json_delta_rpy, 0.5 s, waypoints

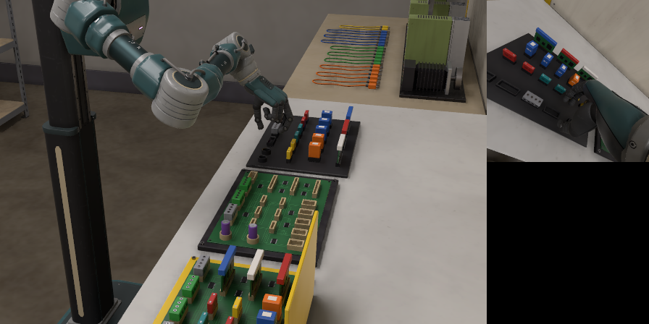R 462 43 64, -2 1 -100, 100 0 -2, 39, tips 15 20 124, 24 74 125, 6 74 125, -10 40 66, -22 39 60. Base. Camera 792 -1431 697, -24 87 -44, 96 26 0

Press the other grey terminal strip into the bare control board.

{"arm": {"position": {"x": -3.3, "y": 74.3, "z": -3.5}, "rotation": {"roll": -0.5, "pitch": -1.0, "yaw": 0.6}, "thumb": {"thumb_x": 0.0, "thumb_y": -0.8, "thumb_z": 0.0}, "index": {"index_x": 0.0, "index_y": 0.1, "index_z": 0.0}, "middle": {"middle_x": 1.0, "middle_y": 0.1, "middle_z": 0.1}, "ring": {"ring_x": -0.1, "ring_y": 0.4, "ring_z": -0.7}, "little": {"little_x": 0.2, "little_y": 0.0, "little_z": 0.0}}, "base": {"forward": 0.1, "left": 0.2, "turn_left": 0.0}}
